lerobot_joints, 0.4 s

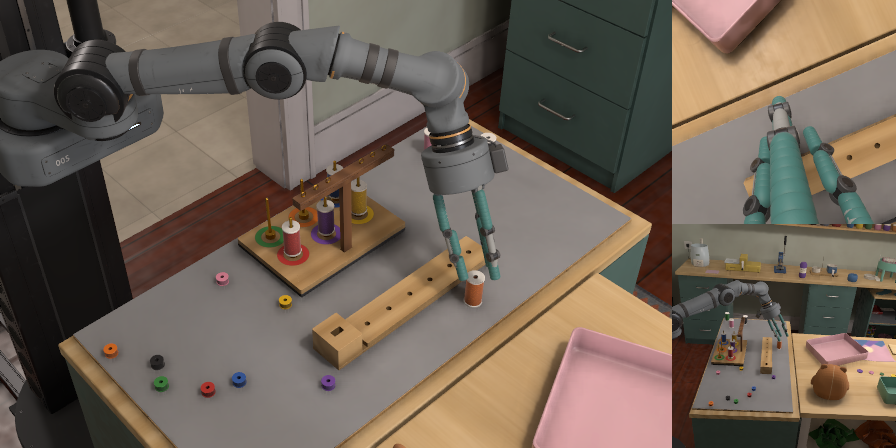R joints -15 -28 72 33 -45 71 12, 731 362 97, 46 -9 -88, 29 -93 24, 46. Torso joints 811. Camera 1376 -485 1136, -56 48 -67, 66 75 -2
{"j1.pos": -14.5, "j2.pos": -27.7, "j3.pos": 72.1, "j4.pos": 32.6, "j5.pos": -45.0, "j6.pos": 70.8, "j7.pos": 12.2, "grip.pos": 36, "t1.pos": 811.2}

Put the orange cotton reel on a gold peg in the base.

{"j1.pos": -13.8, "j2.pos": -28.6, "j3.pos": 74.7, "j4.pos": 32.5, "j5.pos": -44.8, "j6.pos": 68.1, "j7.pos": 14.5, "grip.pos": 36, "t1.pos": 811.1}
